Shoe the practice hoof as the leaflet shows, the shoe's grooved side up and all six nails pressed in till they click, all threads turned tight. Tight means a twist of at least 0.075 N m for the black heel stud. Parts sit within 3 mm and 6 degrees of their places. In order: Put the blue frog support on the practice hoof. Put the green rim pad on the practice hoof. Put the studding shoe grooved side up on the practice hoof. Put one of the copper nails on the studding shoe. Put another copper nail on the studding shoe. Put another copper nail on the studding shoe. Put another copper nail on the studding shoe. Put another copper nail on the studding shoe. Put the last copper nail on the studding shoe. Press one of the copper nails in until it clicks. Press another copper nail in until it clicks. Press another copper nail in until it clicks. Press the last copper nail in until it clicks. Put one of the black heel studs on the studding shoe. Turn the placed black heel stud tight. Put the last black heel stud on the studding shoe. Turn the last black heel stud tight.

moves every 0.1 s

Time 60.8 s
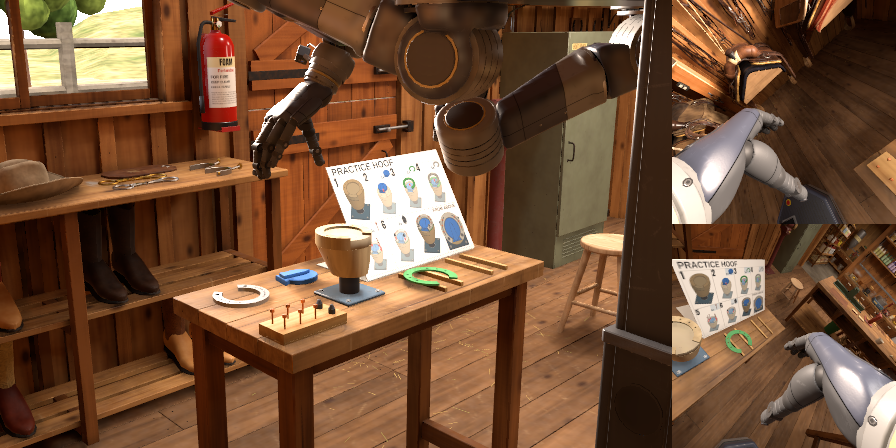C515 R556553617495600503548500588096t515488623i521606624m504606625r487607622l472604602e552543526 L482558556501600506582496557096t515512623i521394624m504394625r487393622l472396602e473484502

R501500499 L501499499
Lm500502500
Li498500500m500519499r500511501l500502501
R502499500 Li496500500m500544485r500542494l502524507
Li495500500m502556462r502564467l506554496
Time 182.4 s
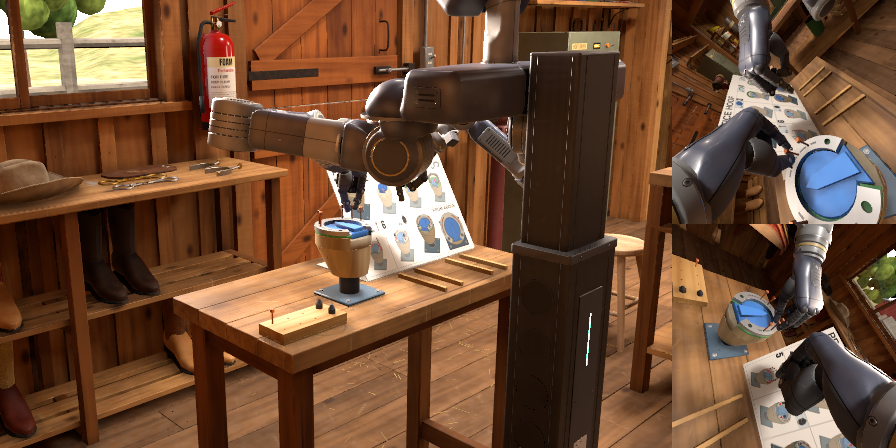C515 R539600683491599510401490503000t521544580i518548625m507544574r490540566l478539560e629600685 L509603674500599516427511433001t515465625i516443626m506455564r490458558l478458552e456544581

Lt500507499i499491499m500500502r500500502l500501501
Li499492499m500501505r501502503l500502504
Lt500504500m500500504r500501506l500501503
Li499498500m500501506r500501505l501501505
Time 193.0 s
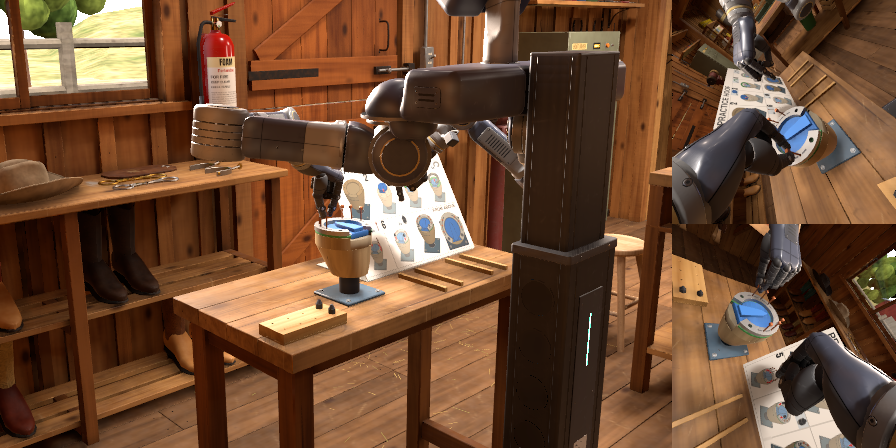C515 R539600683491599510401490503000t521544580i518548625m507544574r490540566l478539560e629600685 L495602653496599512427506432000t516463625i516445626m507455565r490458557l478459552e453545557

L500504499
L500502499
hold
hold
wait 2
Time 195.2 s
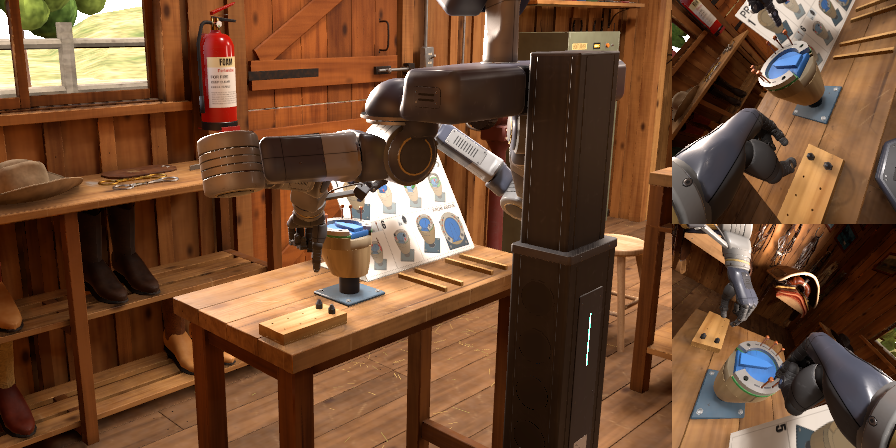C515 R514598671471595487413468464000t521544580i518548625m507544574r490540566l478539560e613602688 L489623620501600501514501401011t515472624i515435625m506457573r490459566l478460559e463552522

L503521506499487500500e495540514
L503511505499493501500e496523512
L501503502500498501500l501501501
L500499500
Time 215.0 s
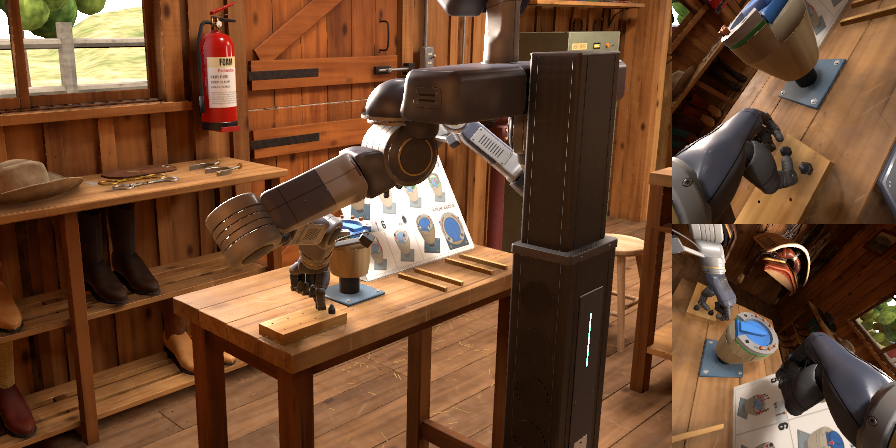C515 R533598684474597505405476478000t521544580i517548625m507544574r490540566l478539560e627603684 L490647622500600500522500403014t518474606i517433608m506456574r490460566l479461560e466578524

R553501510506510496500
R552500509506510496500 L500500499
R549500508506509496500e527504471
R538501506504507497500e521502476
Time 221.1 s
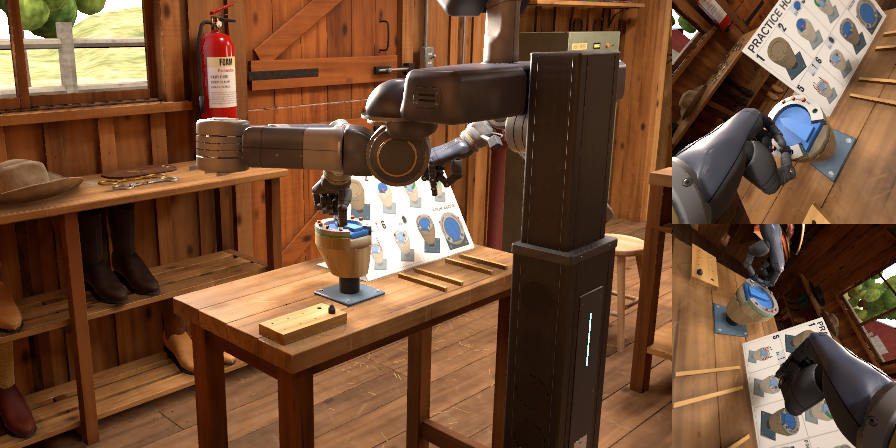C515 R560598690483597518402484493000t521544580i517548625m507544574r490540566l478539560e644607666 L501610649500600500522500403004t518468606i518443609m506455562r490458556l478458551e453551565

L500504499500501500500
L500502499500509500500
L500501499500519500500e500496486
L501502499499527500500e499484484
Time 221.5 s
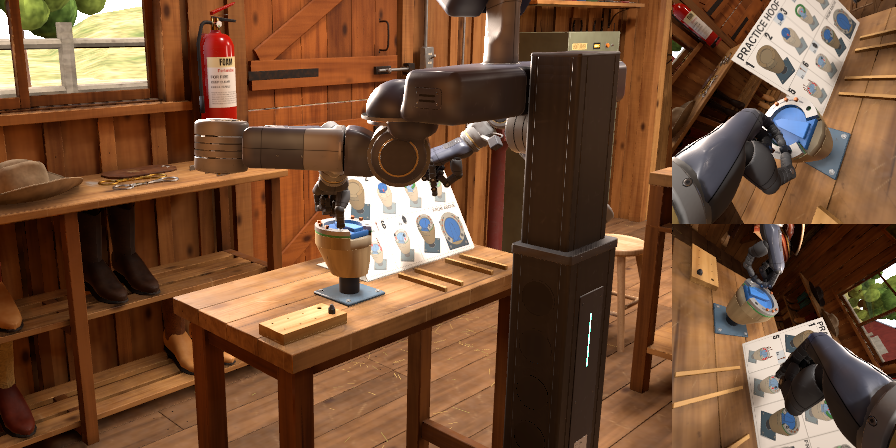C515 R560598690483597518402484493000t521544580i517548625m507544574r490540566l478539560e644607666 L501610649500600500503500400004t518468606i518443608m506455562r490458556l478458551e453551562

L501502499499531500500e502470490
L500501500500532500500e502476494
L500501500501532500500t498498498i502510495r500499500
L500501500501532499500
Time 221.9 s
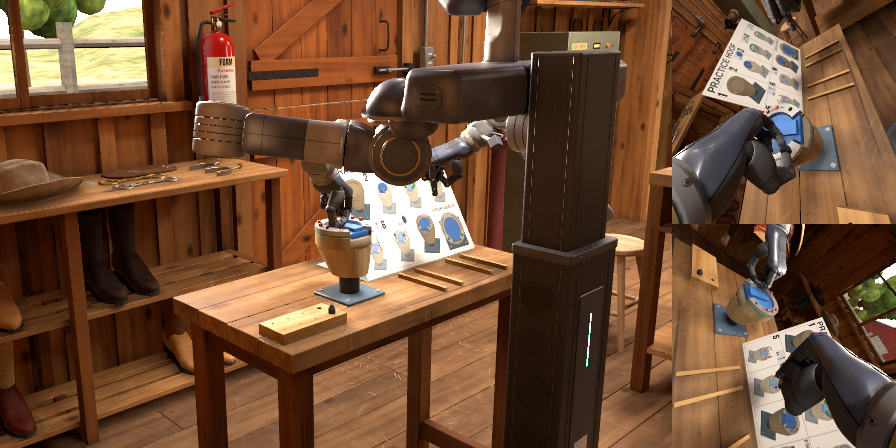C515 R560598690483597518402484493000t521544580i517548625m507544574r490540566l478539560e644607666 L502610649500600499456499410004t518468606i518443608m506455562r490457556l478458551e453544559

L500501500500533499500
L500501500500538500500e499530514
L501501500500545500500
L501501500500550500500e505521536
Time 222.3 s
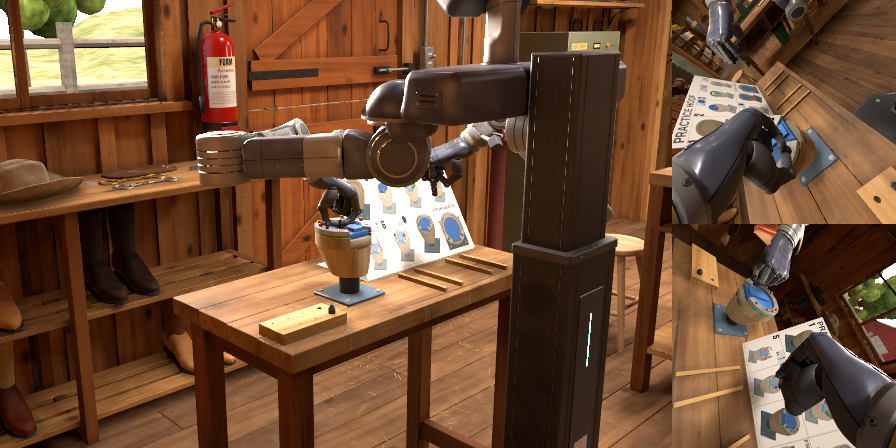C515 R560598690483597519402484493000t521544580i517548625m507544574r490540566l478539560e644607666 L502610649500600499412499453004t518469606i518443608m506455562r490457556l478458551e453557565

L501501499500554500500
L501501499500555500500e513503550
L501501499500556499500
L500501499500553500500e520497548
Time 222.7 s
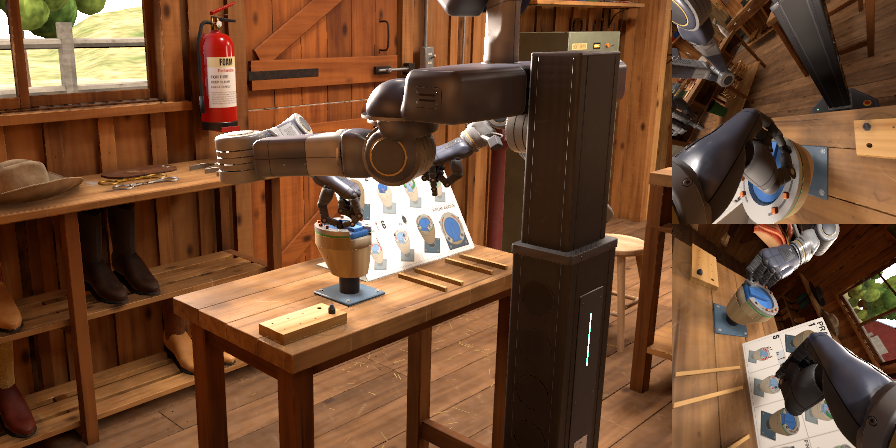C515 R560598690483597519402484493000t521544580i517548625m507544574r490540566l478539560e644607666 L503610649500600500406500534004t518468606i518443608m506455562r490457556l478458551e458560586

L500501499500548500500
L500501499500539500500e518486534
L500501500500529500500e514478524
L499500500500518500500e510483515
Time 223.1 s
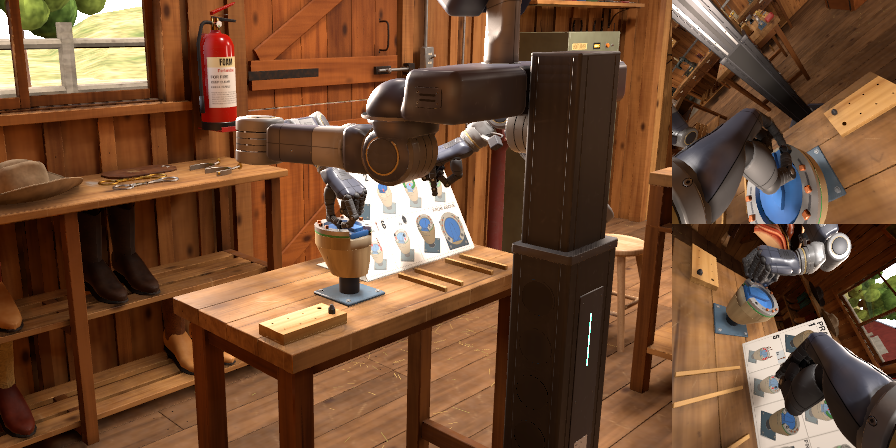C515 R560598690483597519402484493000t521544580i517548625m507544574r490540566l478539560e644607666 L503610648500600500436500577004t518468606i518443608m506455562r490457556l478458551e465554600

L499500500500508500500
hold
hold
hold
Le500505501
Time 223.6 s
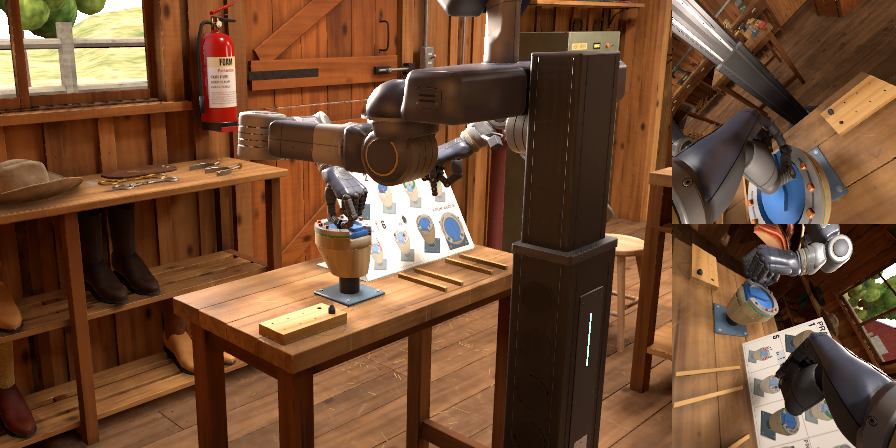C515 R560598690483597518402484493000t521544580i517548625m507544574r490540566l478539560e644607666 L503610648500600499439501579004t518468606i518443608m506455562r490457556l478458551e466552602

Le500517499
Le501524500
Le502524500
Lt499498499i502507496e503521501
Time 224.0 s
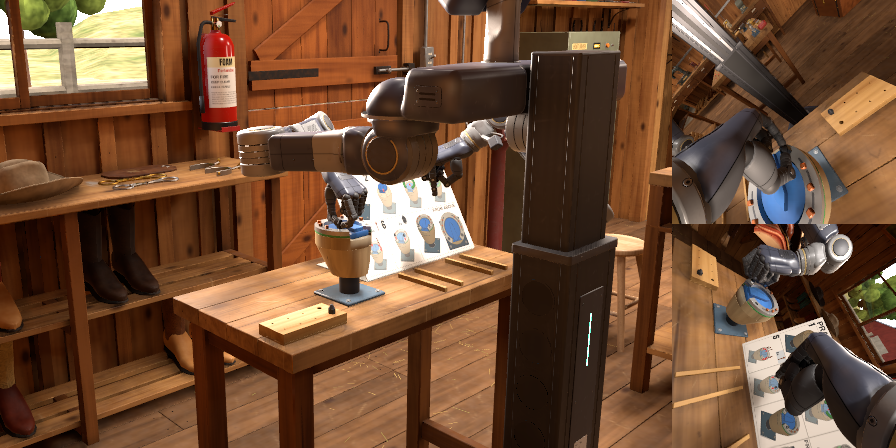C515 R560598690483597518402484493000t521544580i517548625m507544574r490540566l478539560e644607666 L503610648500600500439501579004t518468606i518443608m506455562r490457556l478458551e466561601

Lt500499500i501502499
L499500501500497500500t500501500i500499500e499496499
L499500500500490500500t500503501i499498500e495491495
L500500500500481500500t500505500i499497500
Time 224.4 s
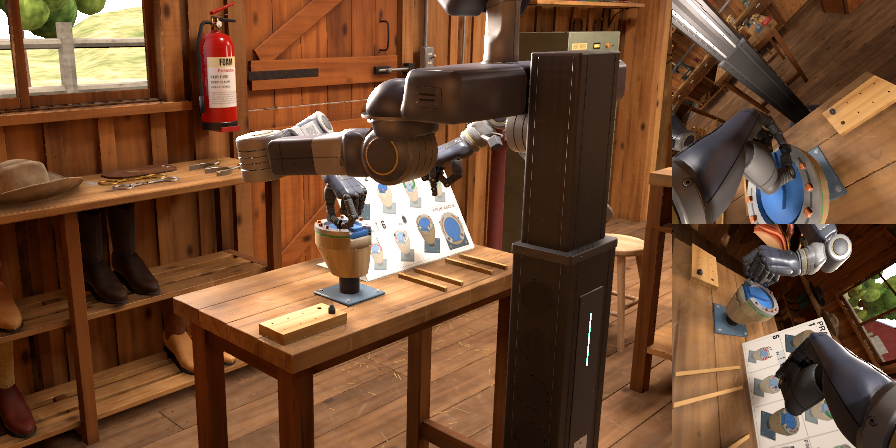C515 R560598690483597518402484493000t521544580i517548625m507544574r490540566l478539560e644607666 L503611649500600499433501575006t518469606i519441609m506455562r490457556l478458551e465561600

L500499500500470500500t500506501i499495500m500500501
L499499500501461500500t500503500i499492499m500501505r500500503l500500503e484506471
L498499499501454500500t500499500i499494499m500501506r500502506l500501503
L499499498500450500500i500497499m500500506r501504505l501502506e482507454
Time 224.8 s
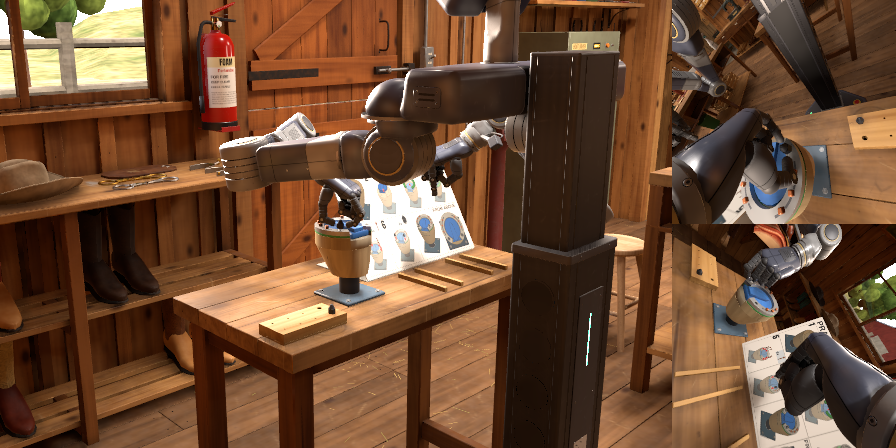C515 R560598690483597518402484493000t521544580i517548625m507544574r490540566l478539560e644607666 L503611649500600500404500527014t518474607i517434608m506456566r490457559l478459553e459564587

L499499499500448500500m500500506r500502505l501501503
L499499499500448500500i500501500m500500505r500499503l500500503e488502452
L499499499501448500500m500501504r500499503l500500502
L499500499501449500500r500500502e494488462
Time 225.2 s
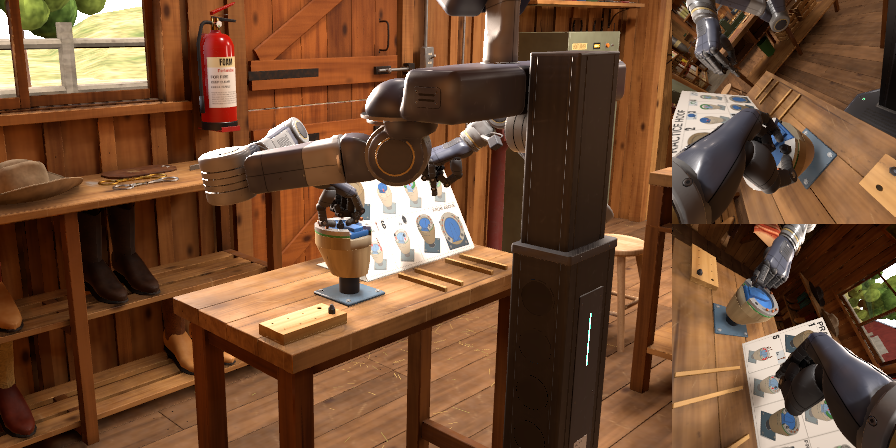C515 R560598690483597518402484493000t521544580i517548625m507544574r490540566l478539560e644607666 L502611649499600499414499449012t518472606i517434608m506456573r490459564l478460557e454565566

L499499499501455499500
L500499498500460499500m500500501r500501501l501500501e497477481
L500499499500462499500e498469492
L500500499500464500500r500500501l500501501
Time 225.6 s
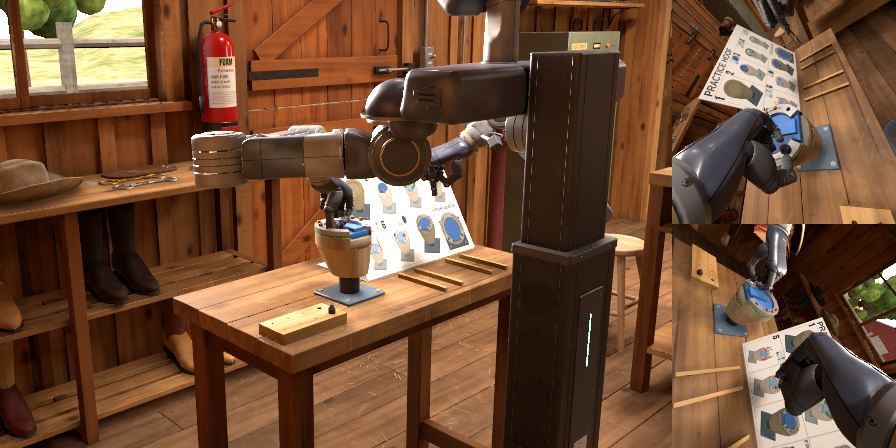C515 R559598690483597518402484493000t521544580i517548625m507544574r490540566l478539560e644607666 L501610649500600499462500407011t518472606i517434608m506457574r490460566l479460559e452554558

L501500498500465500500l500501501e501481509
L501500498500464500500
L500499498500461500500
L499498499500458500500
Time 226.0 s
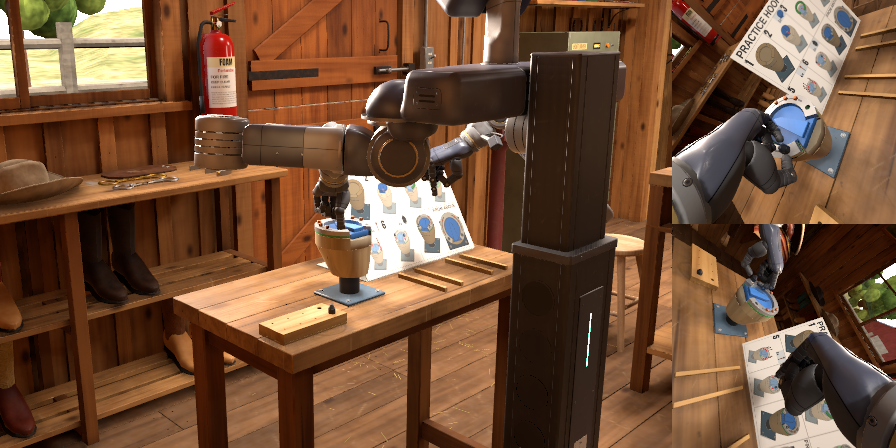C515 R560598690483597518402484493000t521544580i517548625m507544574r490540566l478539560e644607666 L501611648500600499517499401011t518472606i517434608m506457574r490460566l479461560e453550564

L499499499500454500500e509504549
L501500499500450500500
L501500499500447500500e522507562
L501501498499447501500e528489560
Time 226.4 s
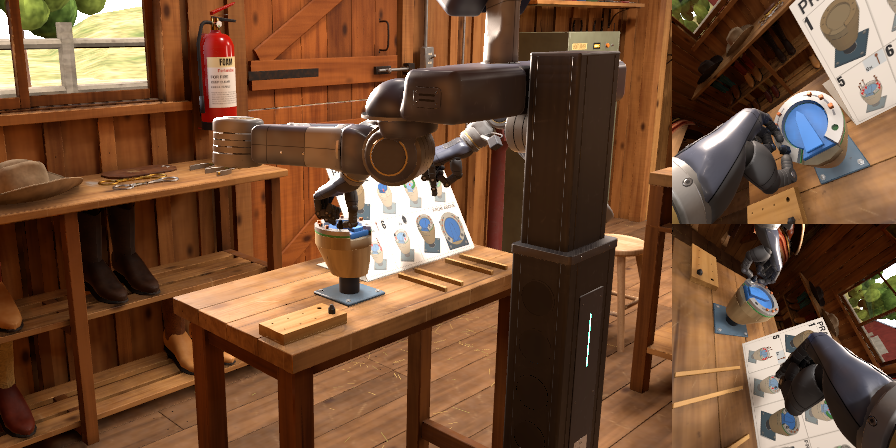C515 R560598690483597518402484493000t521544580i517548625m507544574r490540566l478539560e644607666 L501610648501600500579499439011t518472606i517434608m506457574r490460566l479461560e458553587

L501500497498451501500e530471550
L501499497499456501500e528465537
L501499498500464500500e524470525
L501499498500474500500e519476516
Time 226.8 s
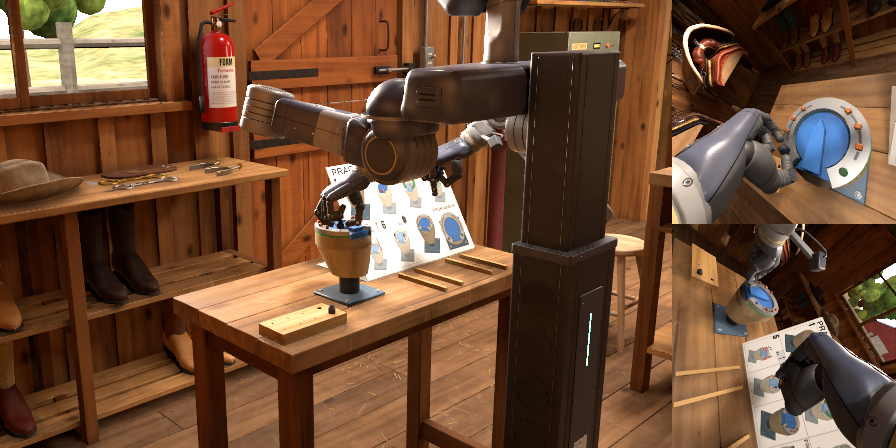C515 R560598690483597518402484493000t521544580i517548625m507544574r490540566l478539560e644607666 L502611648500600500600500501011t518472606i517434608m506457574r490460566l479461560e469539604

L501499498499486500500
L500499499499495500500
hold
hold
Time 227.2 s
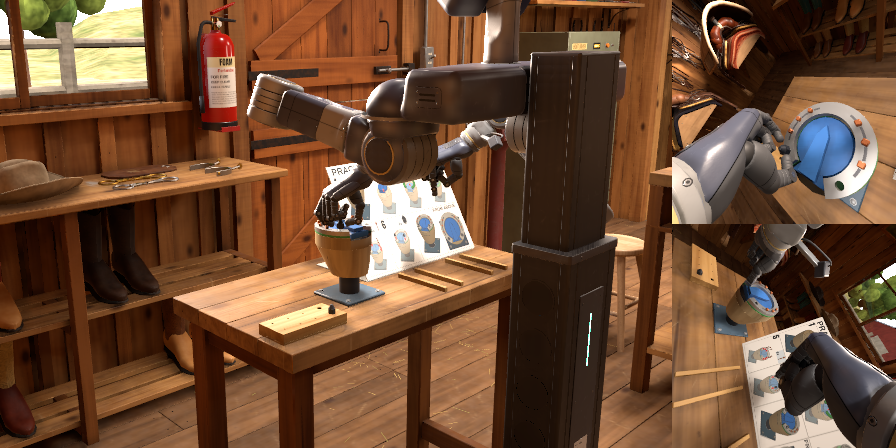C515 R560598690483597518402484493000t521544580i517548625m507544574r490540566l478539560e644607666 L502610648500600499599500514011t518472606i517434608m506457574r490460566l479461560e472537607

L500500498t500498500i500502500e501493499
L500500498501501499500t500495500i501505500e502489498
Le503490499
L500499498500502500500i501505500
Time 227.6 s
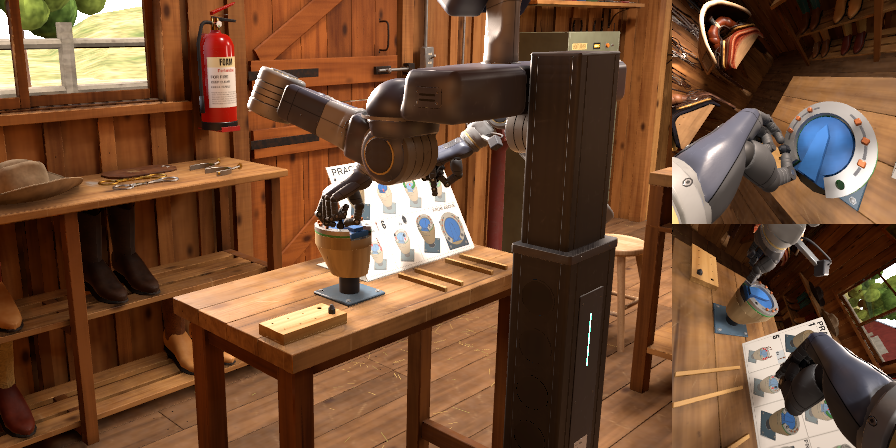C515 R560598690483597518402484493000t521544580i517548625m507544574r490540566l478539560e644607666 L502610648500600500599500513006t518468607i518438608m506457574r490460566l479461560e473533606

L500500498500509500500t500502500i500501500e501493497
L499500499501517500500t500497497i500505497m500500499r500500499l500500499
L499499499501528500500t501488493i502512492m500500497r500500497l501500497e488497484
L499499499500538500500t502478488i504520487
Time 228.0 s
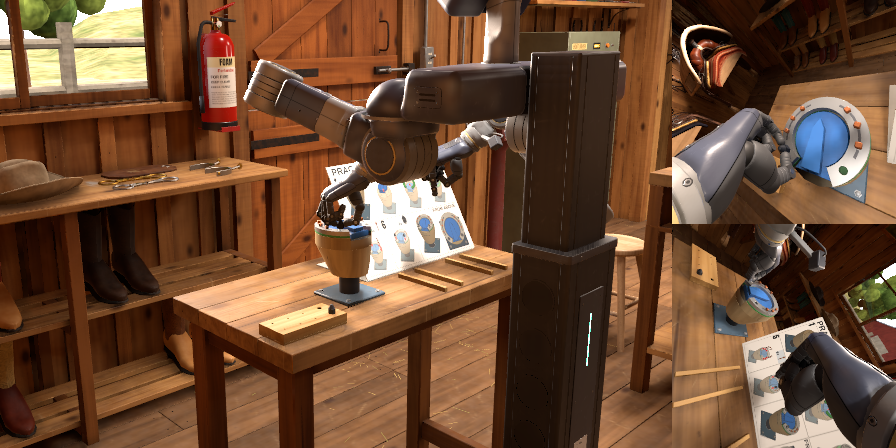C515 R560598690483597518402484493000t521544580i517548625m507544574r490540566l478539560e644607666 L502611648500600500599500487003t518467605i518441606m507457573r490460565l479461559e470531602

L499499499500545500500t503479488m500500497r500500497l501499497
L499499500501550500500i504519489m500500497r500500497l501500497
L499500500501550500500t503481489i503517489m500500497r500500497
L499500500500548500500t503484491i503515491m500500497r500500497l500500498
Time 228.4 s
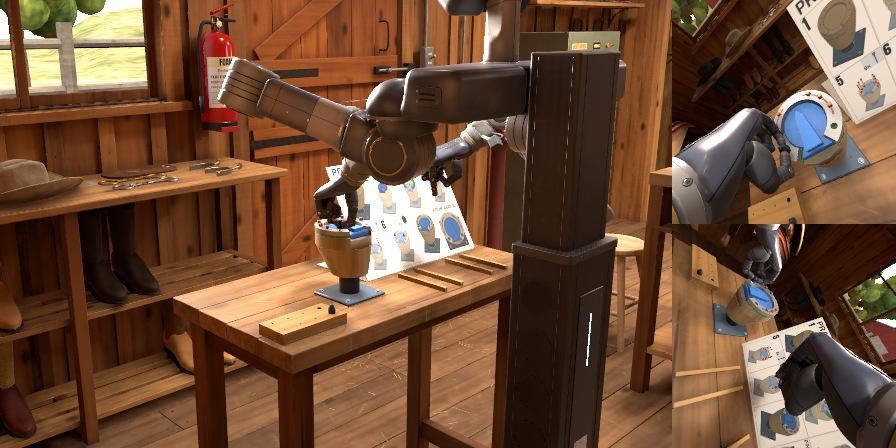C515 R560598690483597518402484493000t521544580i517548625m507544574r490540566l478539560e644607666 L502610648500600500565500424002t517466606i519441607m507457569r490460561l479461555e461529583

L499500500500544500500t502486493i502513493m500500497r500500497l500500498e481512448
L500500500501540500500t502488494i502511494m500500497l500500498e484524455
L500500500501537499500t502490494i502510495m500500497r500499497l500499498e490518464
L500500500500534499500t502491495i502508496m500500497e493515473
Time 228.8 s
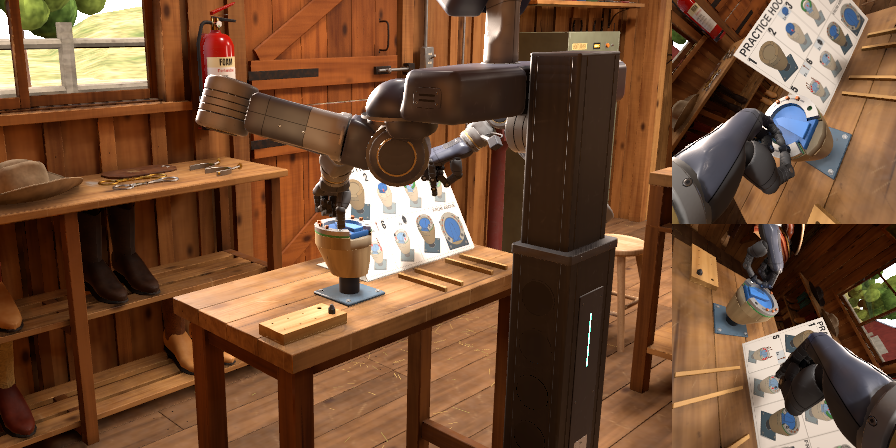C515 R559598690483597518402484493000t521544580i517548625m507544574r490540566l478539560e644607666 L501610648500600499507499400002t517466606i518441608m507457565r490460558l479461553e455535564

L500500500500532500500t501492496m500499498
L500500501501531500500t501493496i501507496r499499499l500499499
L500500501501531500500t501494497i500506497m500499499e495526494
L500500501501532500500m500499499r499499499l500499499
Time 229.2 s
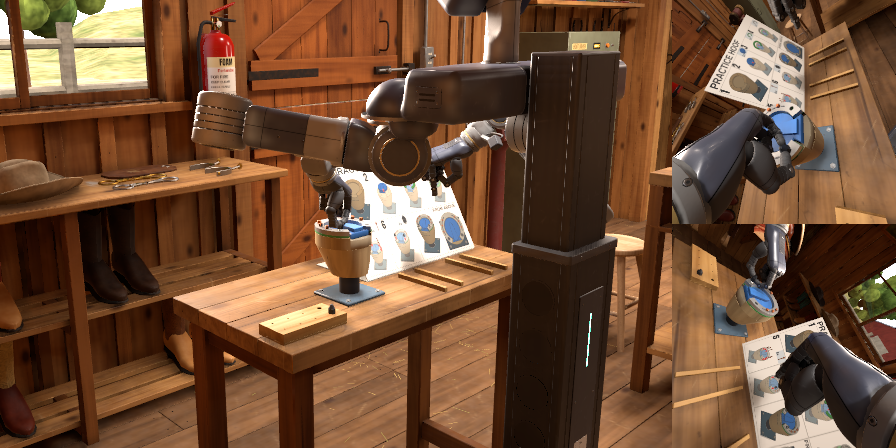C515 R560598690483597518402484493000t521544580i517548625m507544574r490540566l478539560e644607666 L502611649500600500459500409003t518467606i518441607m507456563r490459557l478459551e453542559

L501500500500533500500i501505497r500498499
L501500500500537500500t500495497
L501500500500545500500
L502500500500550501500t500494497e506522540
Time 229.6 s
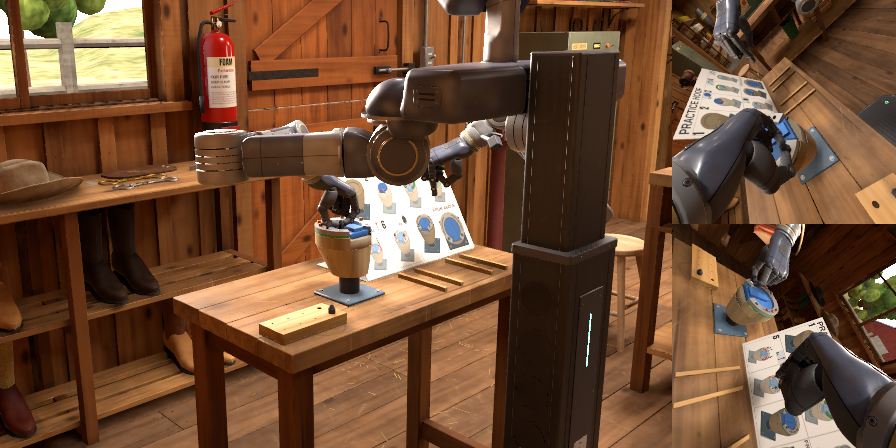C515 R559598690483597518402484493000t521544580i517548625m507544574r490540566l478539560e644607665 L502611649500600500416500446003t518467606i518441607m507455563r490457556l478459551e453558565

L502500499500552501500i501506497e509509547
L502500499500553500500t500493497i501507497
L502500499500554500500t500493496e517498552
L502500498500551501500t500491496i501509496
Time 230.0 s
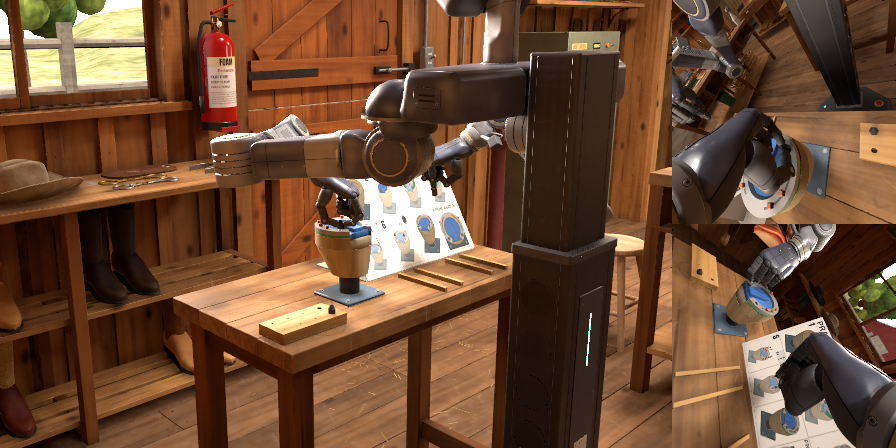C515 R560598690483597519402484493000t521544580i517548625m507544574r490540566l478539560e644607666 L503611649501600501403501524003t518466606i518441607m507455563r490457556l478459551e457560585

L501500498499546501500t500492496e520494541
L501500498499539501500i501508496e518490533
L501500498500530502500i501507497e514483524
L500500498500520501500t500493497
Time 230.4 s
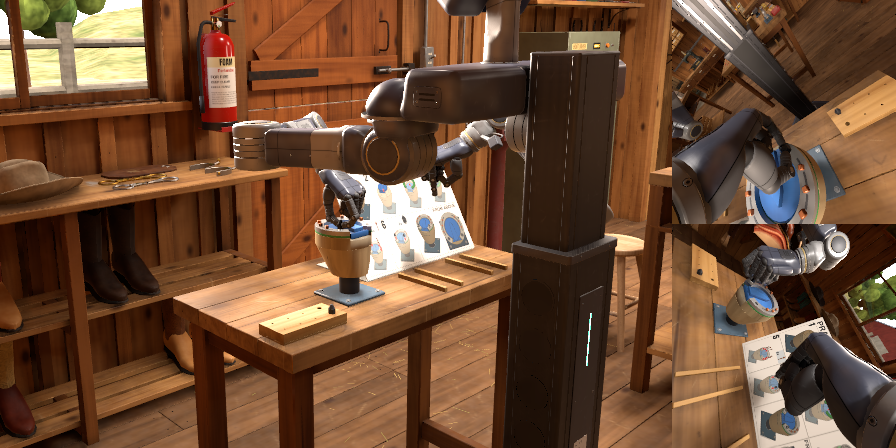C515 R560598690483597518402484493000t521544580i517548625m507544574r490540566l478539560e644607666 L503611649501600501432500574003t518466606i518441607m507455563r490457556l478459551e464555599

hold
L500500499500502501500t500494497i501506497
hold
hold
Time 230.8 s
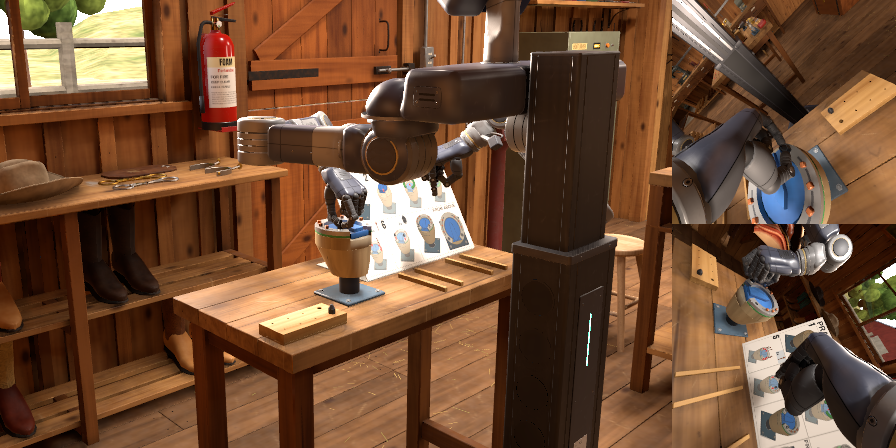C515 R560598690483597518402484493000t521544580i517548625m507544574r490540566l478539560e644607666 L503611649500600500439500579003t518466606i518441608m507455563r490457556l478459551e465554601

hold
Le501506502
Le501513501
Lt500496498i501504498e501515500
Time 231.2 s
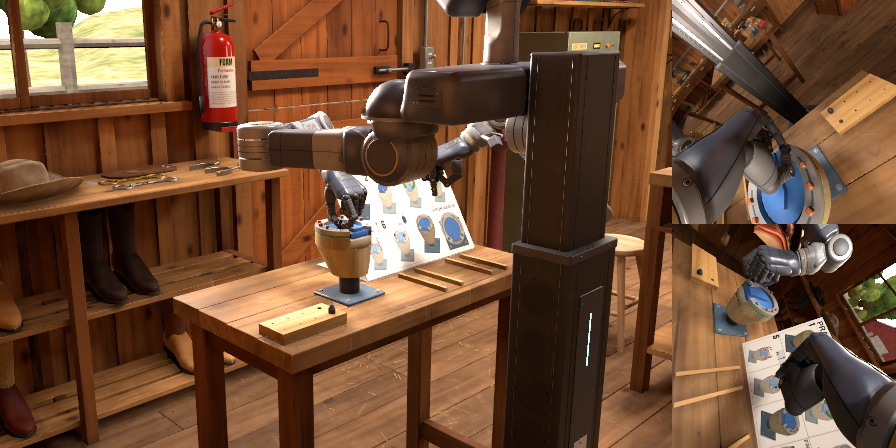C515 R560598690483597518402484493000t521544580i517548625m507544574r490540566l478539560e644607666 L503611649500600500439500579003t518466606i518441608m507455563r490457556l478459551e465557601

Lt500499500i500501500
L500500499500498500500t500501500i500499500e500497501
L500500499500490500500t500503500i500498500
L500500499500481500500t500504501i500497500
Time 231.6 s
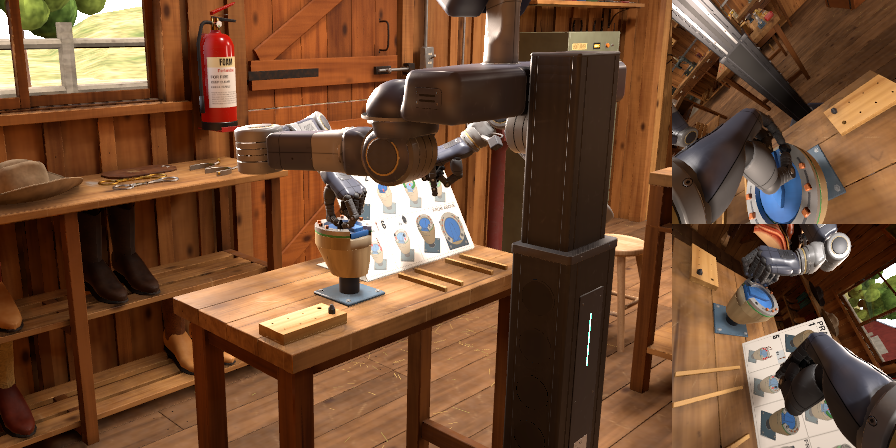C515 R560598690483597518402484493000t521544580i517548625m507544574r490540566l478539560e644607666 L503611649500600500430500572006t518468606i518439608m507455563r490457556l478459551e464558600

L500500499500471500500t500505500i499495500m500500501
L499500499500461500500i499495500m500501505r500501502l501502503e484505471
L498499499500454500500m500502507r500502506l500502505
L498499499500450499500m500502508r500502504l500501504e482505455
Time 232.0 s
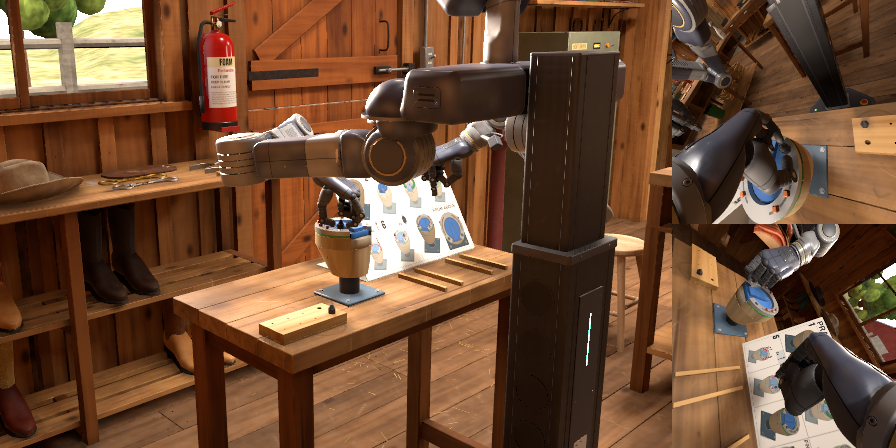C515 R560598690483597518402484493000t521544580i517548625m507544574r490540566l478539560e644607666 L502611649500600500401500517012t518473606i517434608m507457568r490459560l478461554e458561587

L499499499501448499500t499500500m500500506r500503504l500501506
L499499499500448500500m500500504r500501505e488499453
L499499499500448500500m500499503e491490455
L499499498501449500500r500499503e494481460
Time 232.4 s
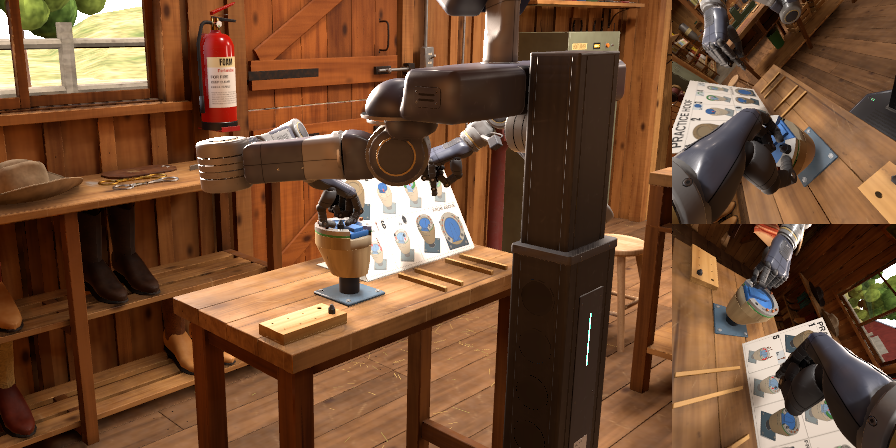C515 R559598690483597518402484493000t521544580i517548625m507544574r490540566l478539560e644607666 L502611649500600499419499441012t517472606i517434608m507457574r490460565l478461559e453560566

L500499498501456499500
L500500499500462499500r500500501e499470484
L500500499500465500500
L500499499500467500500e504461503
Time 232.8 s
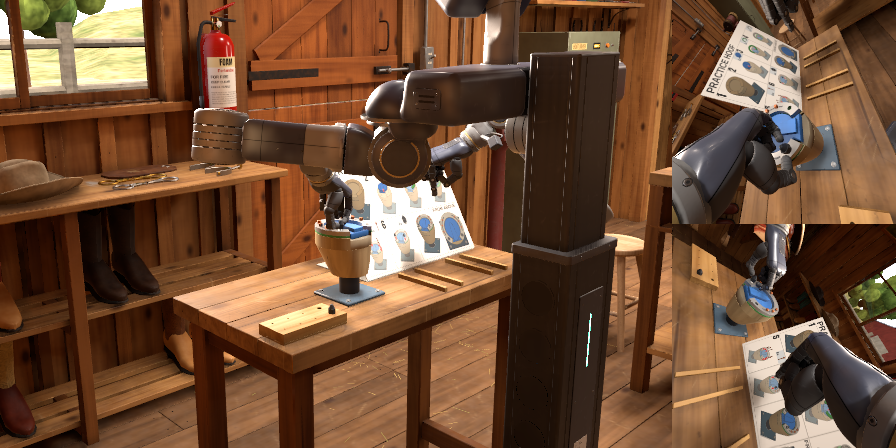C515 R559598690483597518402484493000t521544580i517548625m507544574r490540566l478539560e644607666 L501611649500600500465500406012t517472606i517434608m507456574r490460566l478461559e453547558

L501499498500469499500
L501500498500469499500
L500500498500466500500e502499519
L499499499500462500500
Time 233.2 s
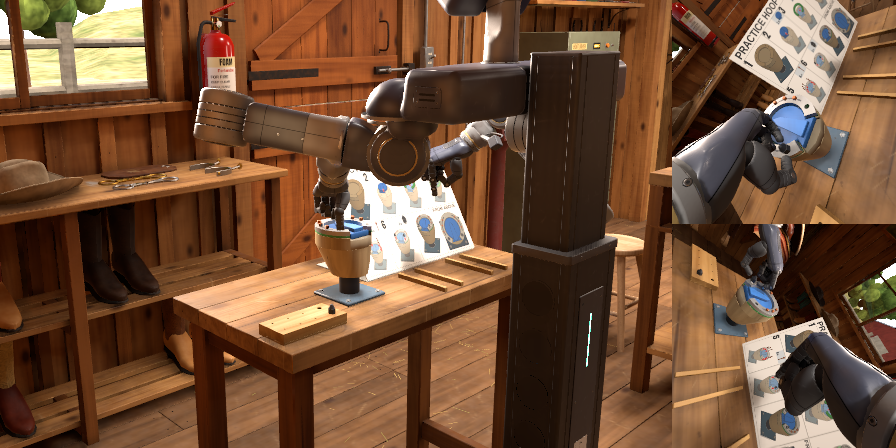C515 R559598690483597518402484493000t521544580i517548625m507544574r490540566l478539560e644607666 L501611648500600499515499401012t517472606i517434608m507456574r490460566l478461559e454539563

L500499499500458500500e504506538
L501499499500453500500
L501500499500449500500e517505559
L501500498500447500500
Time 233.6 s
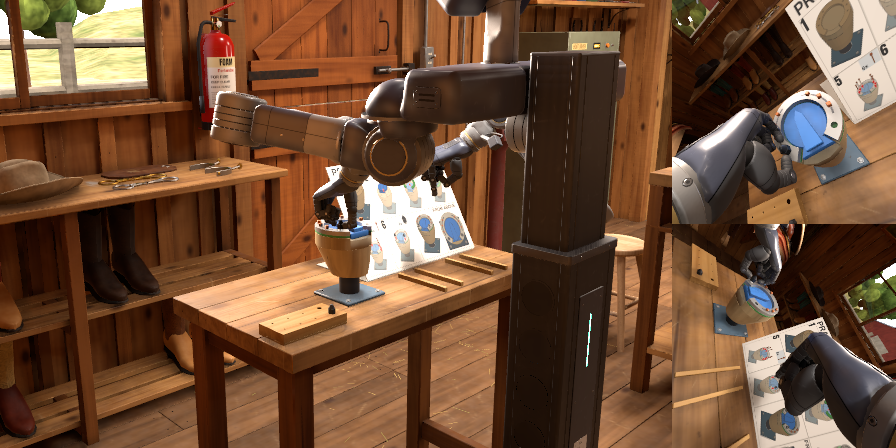C515 R560598690483597518402484493000t521544580i517548625m507544574r490540566l478539560e644607666 L501611648501600501577500436012t517472606i517434608m507456574r490460566l478461559e457542584

L501500498499448501500e526502554
L501500497498453500500e530482544
L501500497499458500500e530471533
L501499498499467500500e523480522
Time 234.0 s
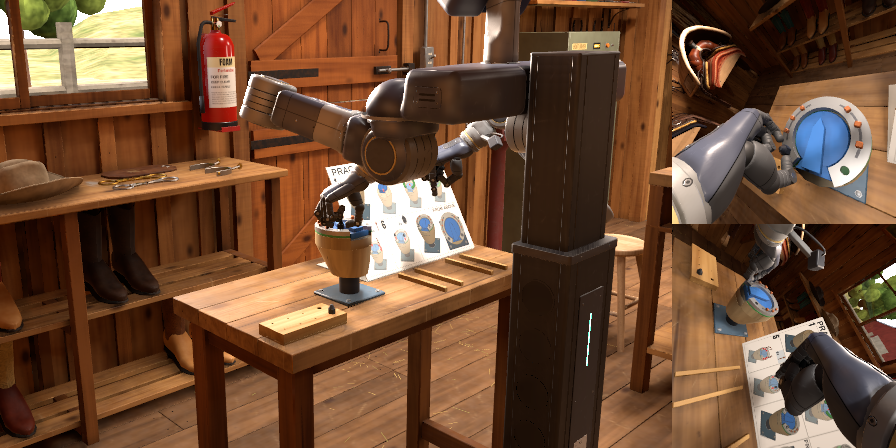C515 R560598690483597518402484493000t521544580i517548625m507544574r490540566l478539560e644607666 L502611648500600501600500499012t517472606i517434608m507456574r490460566l478461559e469536603

L501499498499478500500e515487513
L500499498500489500500
L500500499
hold
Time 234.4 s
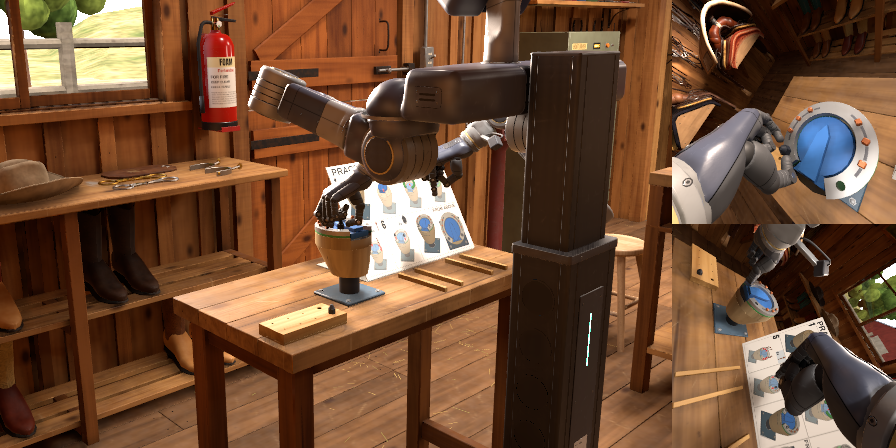C515 R560598690483597518402484493000t521544580i517548625m507544574r490540566l478539560e644607666 L502611648500600500599500514012t517472606i517434608m507456574r490460566l478461559e473533606

L500500499500500500500
Lt501495500i501505500
L500499498
Lt500496500i500505500
Lt500498500i500504500
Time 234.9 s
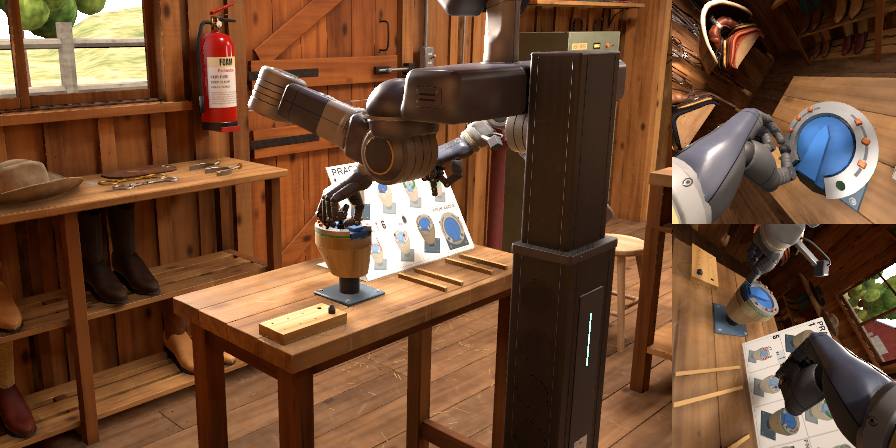C515 R560598690483597518402484493000t521544580i517548625m507544574r490540566l478539560e644607666 L502611648500600500599500514006t518469606i518439608m507456574r490460566l478461559e473533606

L500500499500503500500t500500499i500503499m500500499
L500500499500510500500t501492496i502509495m500500497r500499498l501499498
L499499498500519500500t501484491i503515490r500500497e495492490
L499499499500529500500t502482490i504516489m500500497l501499497
